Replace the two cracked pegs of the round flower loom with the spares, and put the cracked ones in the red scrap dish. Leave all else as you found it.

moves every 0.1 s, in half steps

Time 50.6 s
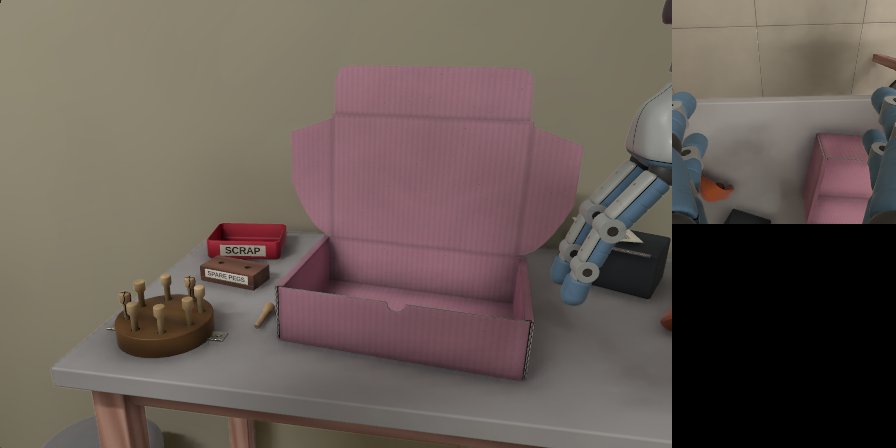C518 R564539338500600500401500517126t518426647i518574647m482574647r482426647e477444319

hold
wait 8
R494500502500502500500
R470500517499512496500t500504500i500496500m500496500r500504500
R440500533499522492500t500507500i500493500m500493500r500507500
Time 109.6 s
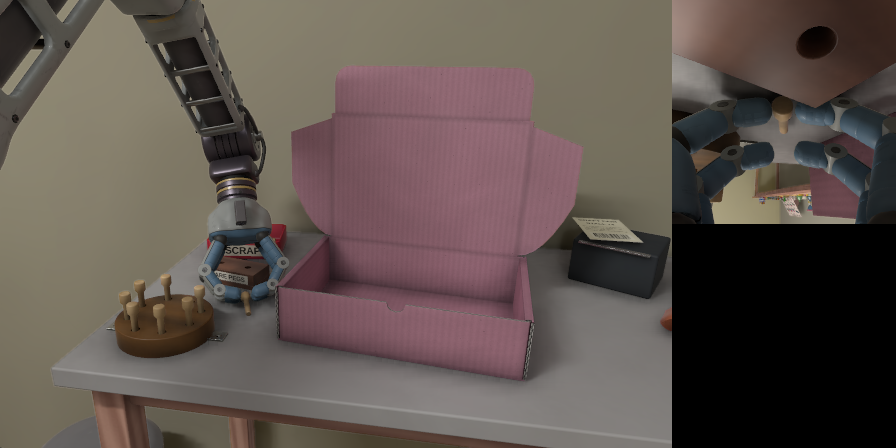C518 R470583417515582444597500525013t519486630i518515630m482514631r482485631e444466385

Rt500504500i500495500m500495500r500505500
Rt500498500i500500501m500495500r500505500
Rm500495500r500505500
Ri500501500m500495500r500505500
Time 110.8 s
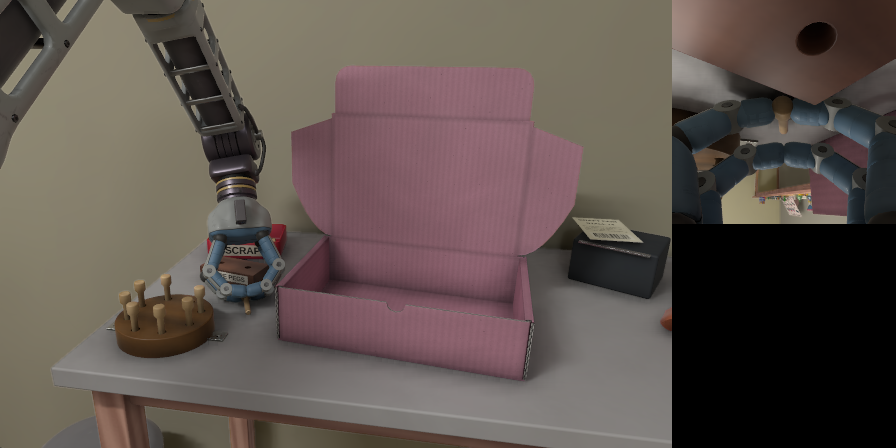C518 R470582417515582444597500525008t519488630i518512630m482505630r482494629e444466385

R500480500
R500472500
R500464500
R500468500
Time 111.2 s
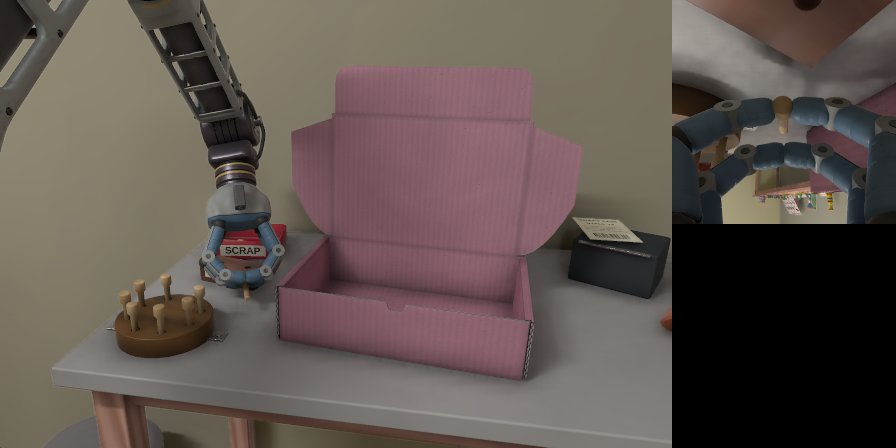C518 R470576417515582444597499525008t519488630i518512630m482505630r482494629e443464383

R500482500
hold
hold
R499492503499492509500
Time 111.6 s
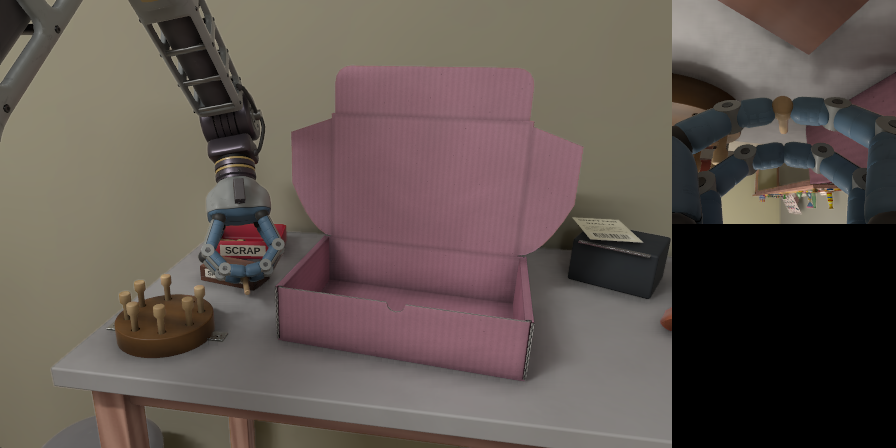C518 R470575417515582444597500525008t519488630i518512630m482505630r482494629e443462382

R499484504500484517500
R500482506499476522500
R498486507498472524500
R496488508497472527500
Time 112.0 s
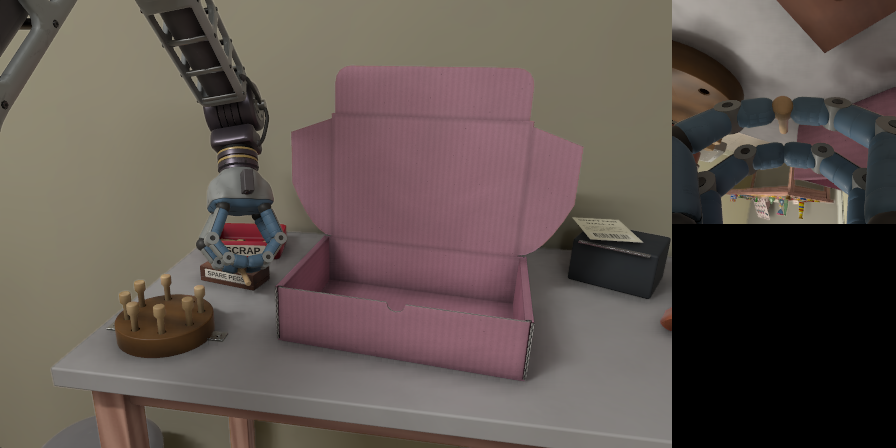C518 R469571419511583446590515542008t519488630i518512630m482505630r482494629e443461380

R498488505498472529500
R498490505500470528500
R496490506500470528500
R496490506499472526500
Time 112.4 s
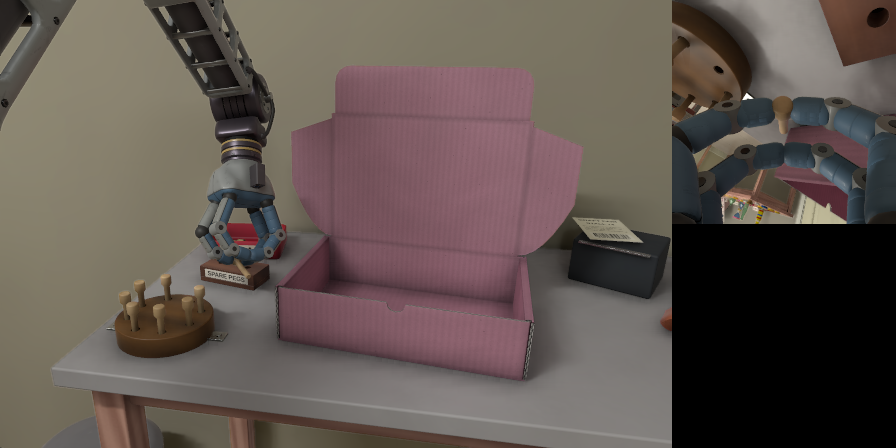C518 R468569420505585447574532559008t519488630i518512630m482505630r482494629e444460379

R496492506499472526500
R495492504499470526500
R492492503497470527500
R492492503498472529500
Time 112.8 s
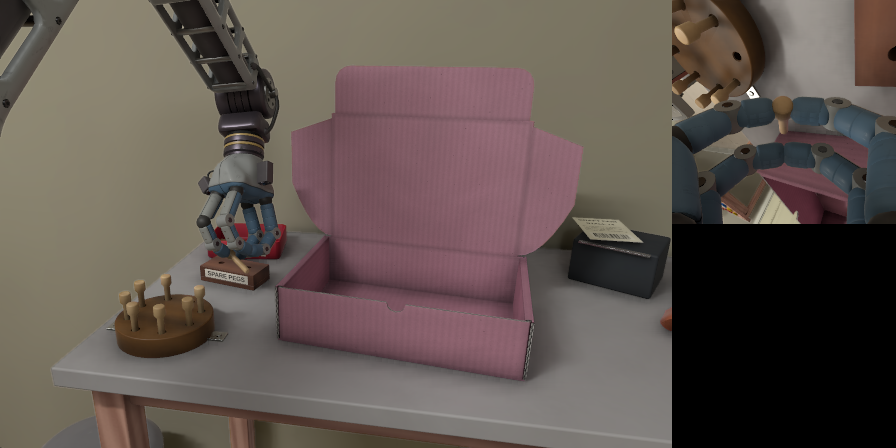C518 R467567421500585447553545572008t519488630i518512630m482505630r482494629e445460379

R492492503500472528500
R492492501500472528500
R490492502499472526500
R492494501499472526500
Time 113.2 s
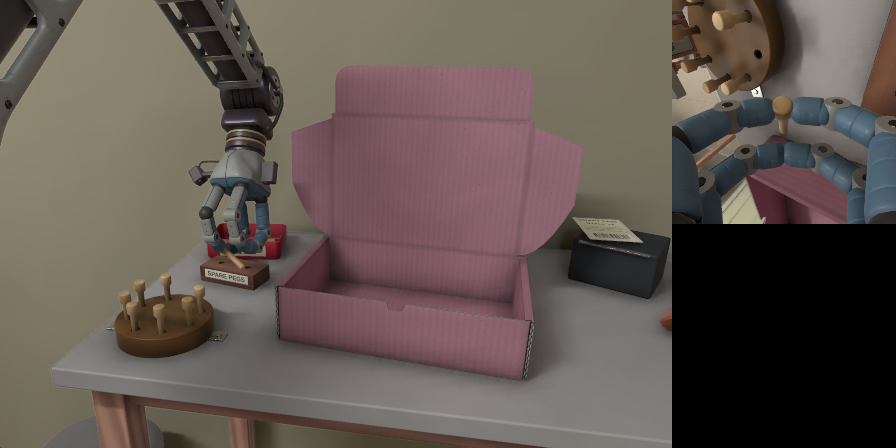C518 R465566421494584446528553580008t519488630i518512630m482505630r482494629e446461379

R491494499500472528500
R490496497498472529500
R489496498498472529500
R489496498498472529500
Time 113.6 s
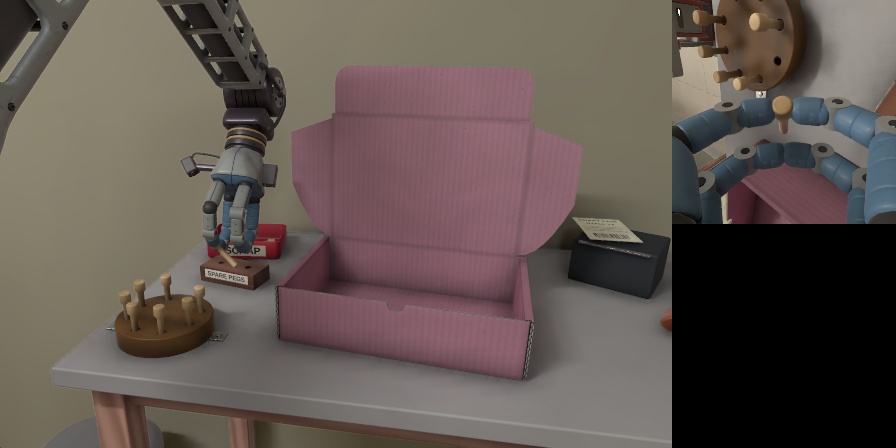C518 R463565421488582444500557582008t519488630i518512630m482505630r482494629e447462380

R489498498500472528500
R488498496499472526500
R488498496499472526500
R488498496500470528500
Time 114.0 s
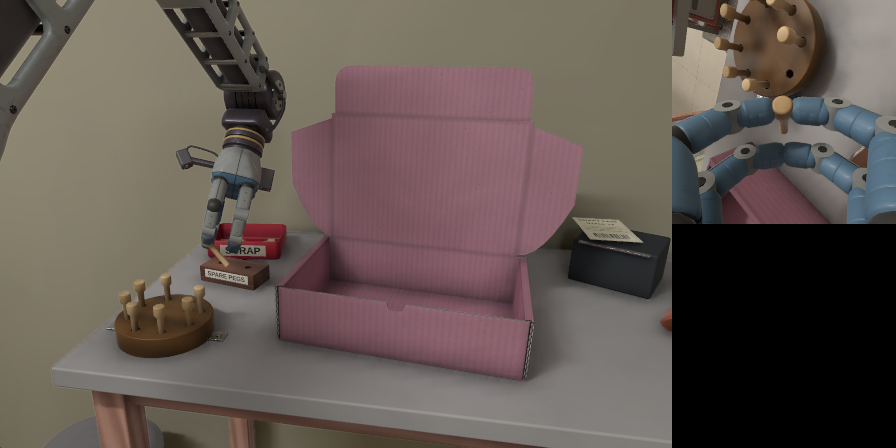C518 R460564420485579441473554579008t519488630i518512630m482505630r482494629e447463381

R487498494500470528500
R487498494500472528500
R487500494499472526500
R486500492499472526500
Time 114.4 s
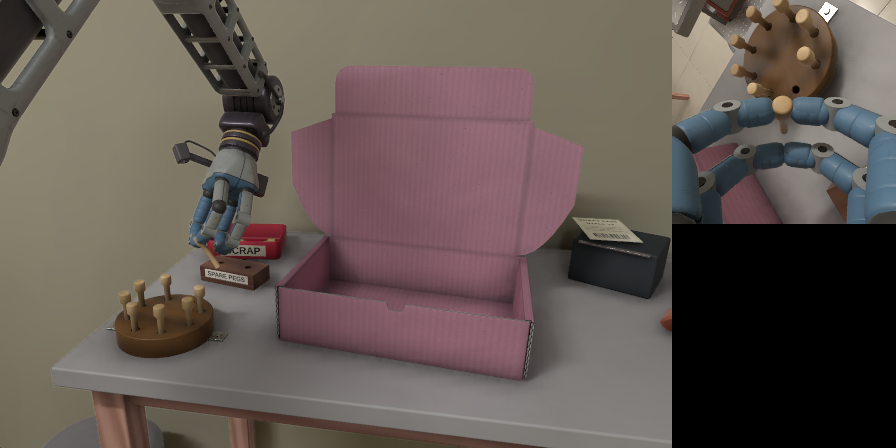C518 R457564419482576437447546571008t519488630i518512630m482505630r482494629e447464382

R486500492499470526500
R488500490498470529500
R488500490498470529500
R490502489499472526500
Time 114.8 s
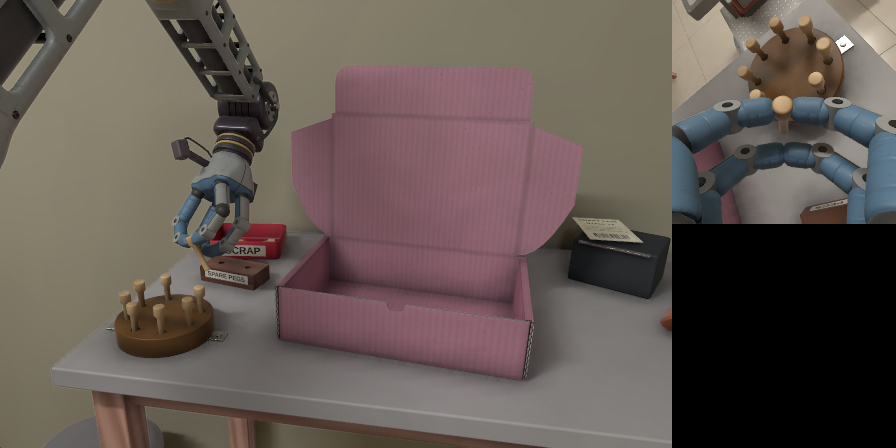C518 R455564416481572433425534557008t519488630i518512630m482505630r482494629e446465384

R491504488499472526500
R493506488499472526500
R493508488498472529500
R495508487498472529500
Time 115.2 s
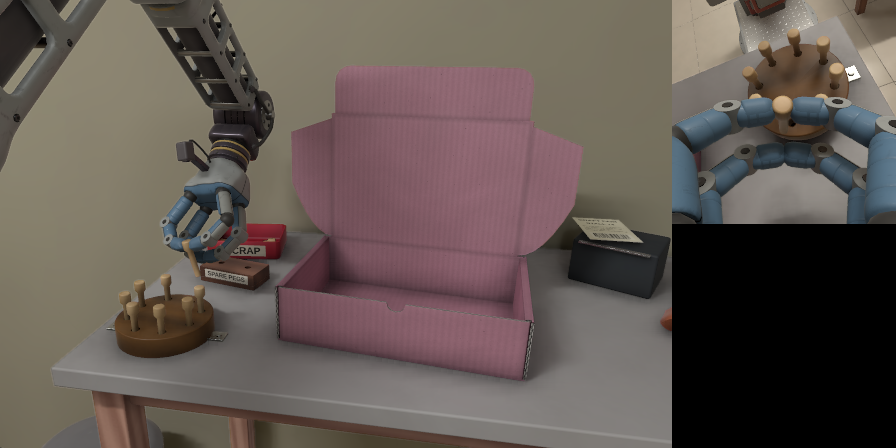C518 R453565414482568429410518540008t519488630i518512630m482505630r482494629e445466385

R497508486498472529500
R498508488500472528500
R498510490499476526500
R500516494499484515500
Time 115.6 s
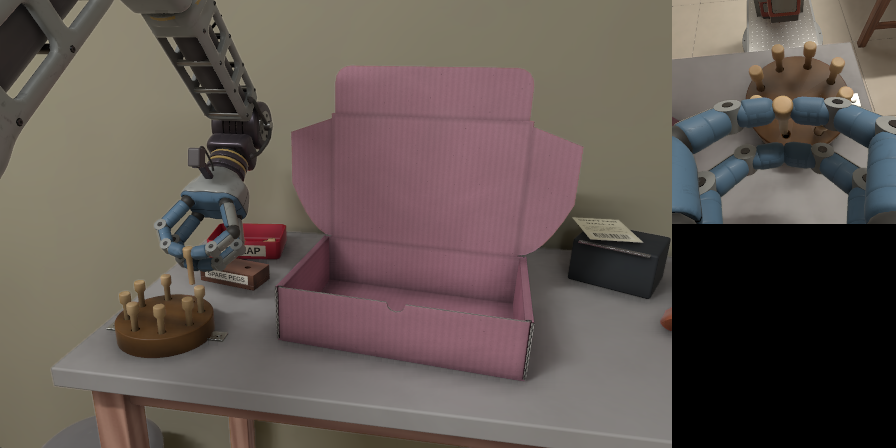C518 R453567411482564425403500523008t519488630i518512630m482505630r482494629e445468386

R501522497
R500516500
hold
R500502500500500500500
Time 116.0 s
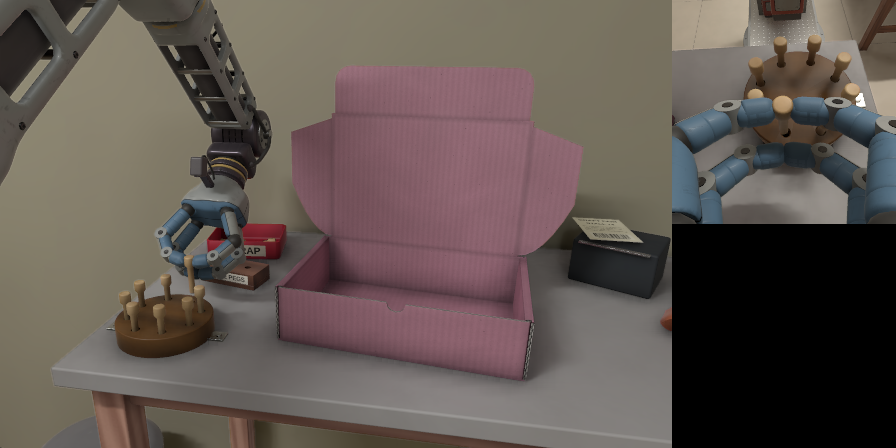C518 R453569411483564425402500522008t519488630i518512630m482505630r482494629e445469388

hold
hold
R497506499498500501500
R496512499496500501500
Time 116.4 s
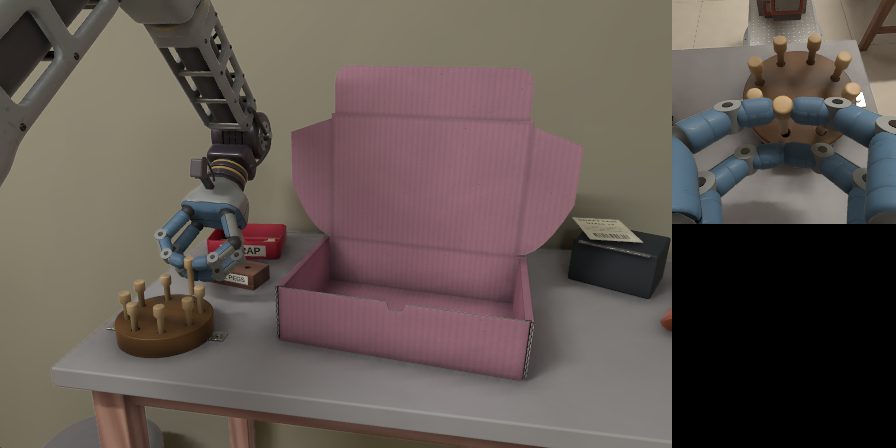C518 R453570411483563424402499521008t519488630i518512630m482505630r482494629e445470388

R497514499
R500510500
R500508500
R500508500
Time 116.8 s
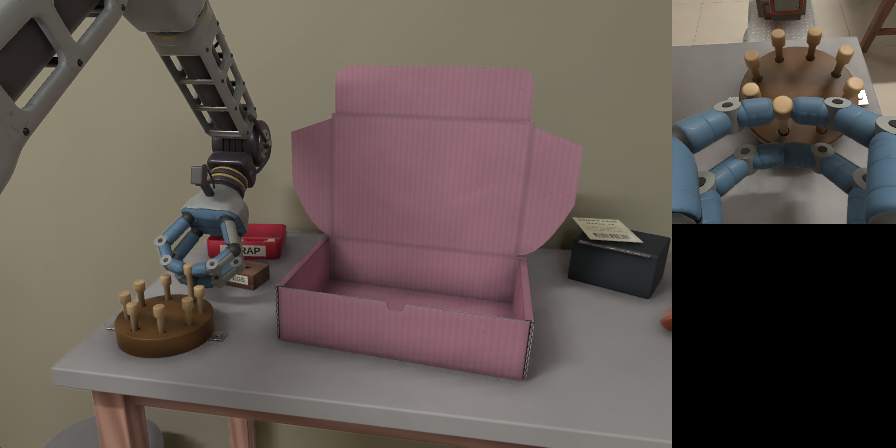C518 R452572411483562424402499521008t519488630i518512630m482505630r482494629e445472389

R500506500
R500506500
R500506500
hold
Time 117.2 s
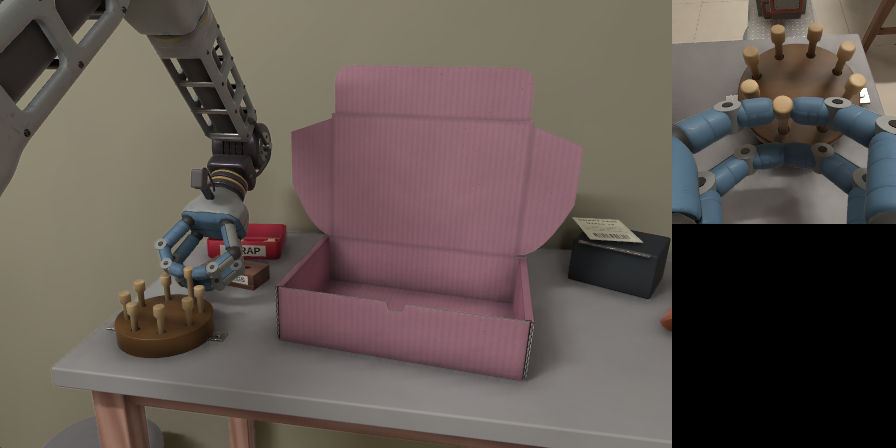C518 R452574411483562424402499521008t519488630i518512630m482505630r482494629e446472390

hold
R500502500
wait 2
Rt500505497i500492496m500493496r500507496
Rt500502499i500497499m500497499r500503499
Rt500499500i500500501m500501500r500499500
Ri500501500
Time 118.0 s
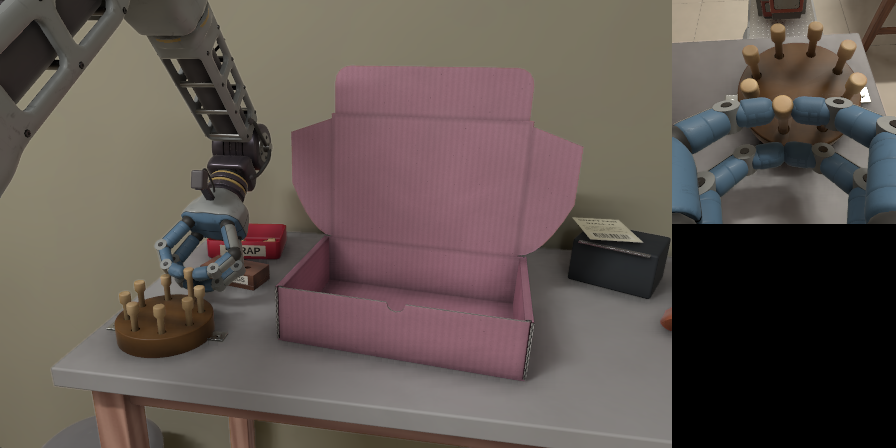C518 R452574411483562424402499521010t519487630i518513631m482506630r482493630e446472390

Rt500499500
Rt500499500i500501500m500501500r500499500
Rt500497500i500503500m500503500r500497500
Rt500495500i500505500m500504500r500496500
Rt500496500
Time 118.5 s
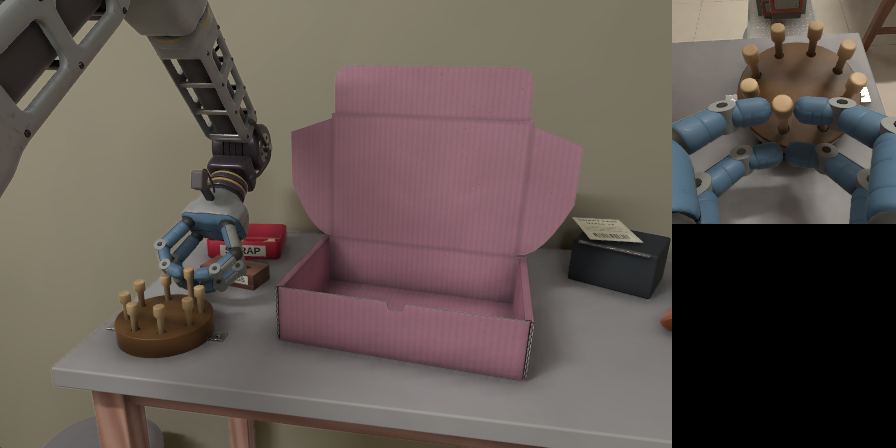C518 R452574411483562424402499521016t519483630i518515631m482509630r482490630e446472390

Rt500499500i500501500m500506500r500495500
Rt500502500i500499500m500505500r500495500
Rm500505500
R500498500
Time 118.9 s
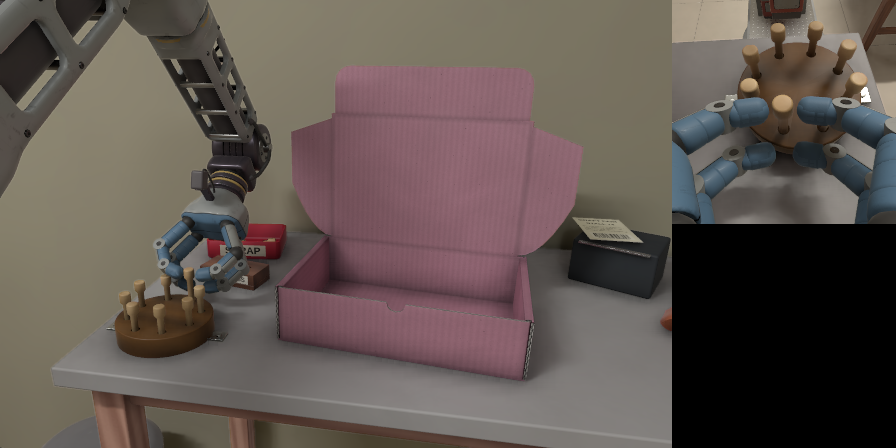C518 R452574411483562424402499521017t519483630i518517630m482515630r482485630e446472390

R500490500
R499482498
R499478498
R499478498
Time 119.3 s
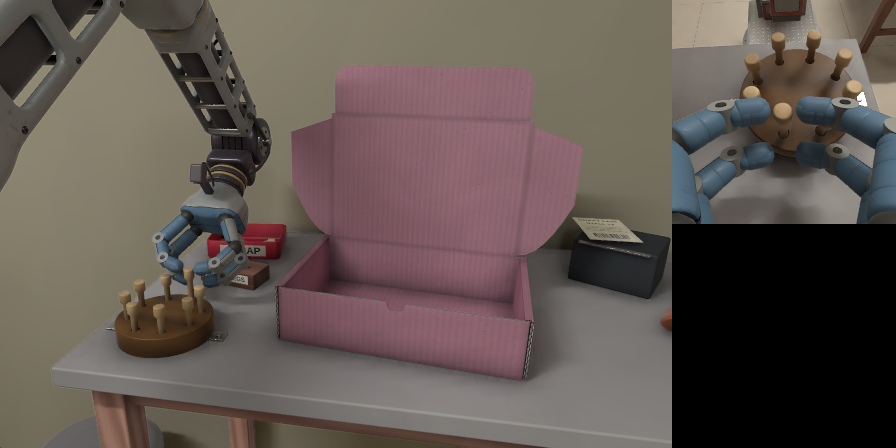C518 R452571411483562424402499521017t519484630i518516630m482516630r482484630e445471389

hold
R500494500
R500500500
hold
Rt500502500i500498500m500499500r500501500
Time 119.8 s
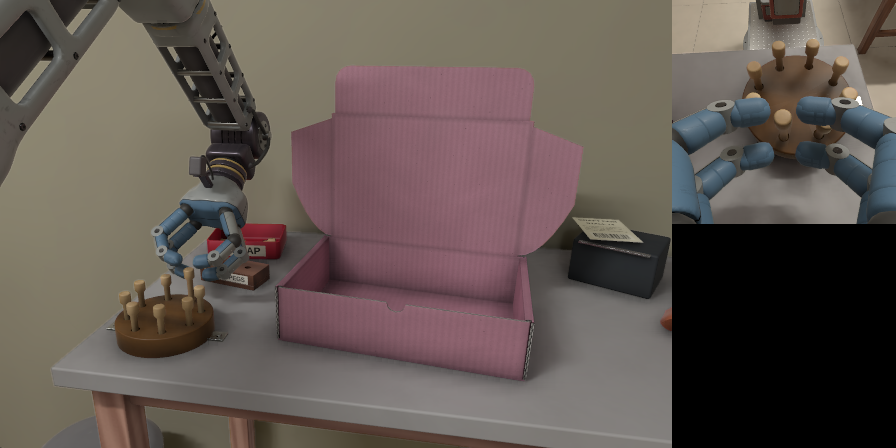C518 R452569411483562424402499521017t519484630i518516630m482516630r482484630e445470388

R502502499t500506500i500495500m500495500r500504500
hold
Ri500495500m500495500r500504500
Rt500503500i500495500m500495500r500504500
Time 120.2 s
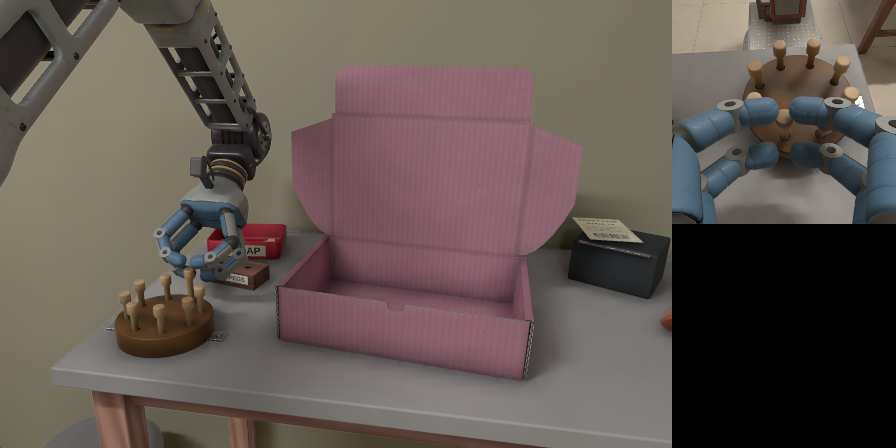C518 R452569411483562424402499521006t519489630i518511630m482511630r482488630e445470388

Rt500503500i500495500m500495500r500504500
R500502500t500503500i500495500m500495500r500504500
R499506498t500504500i500495500m500495500r500504500
R499510498t500504500r500504501
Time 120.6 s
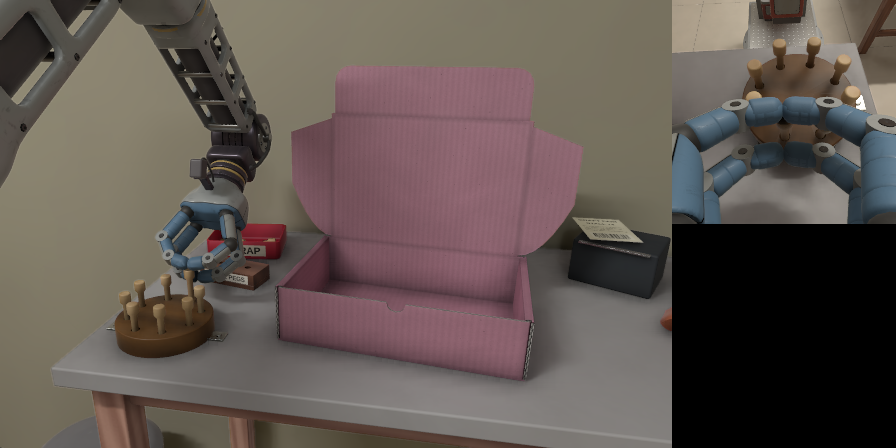C518 R452570410483562424402499521000t519493631i518506631m482506631r482492630e445470388

R499510498t500500499i500498498m500498499r500502499
R500512500t500504497i500492496m500493496r500507496
R500514500t500509493i500484490m500485490r500515490
R500516500t500515490i500478484m500478483r500521484
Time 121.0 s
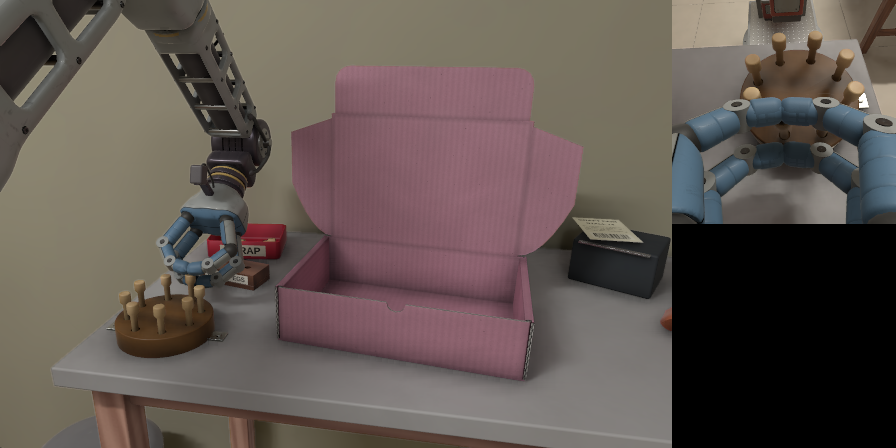C518 R452572410483562424402499521000t519494630i518504630m482505630r482494630e445471389

R500514500m500479484
R500514500r500520486
R500514500t500513491i500480485
R500516500
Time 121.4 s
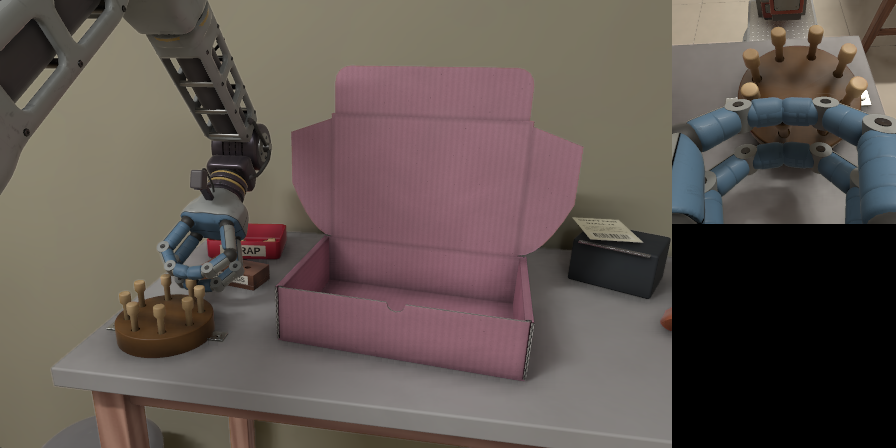C518 R452573410483562423402499521000t519494629i518504629m482504630r482494629e446472390

R500522500
R502526499
R502530499i500479487
R501502502500500500500i500479487
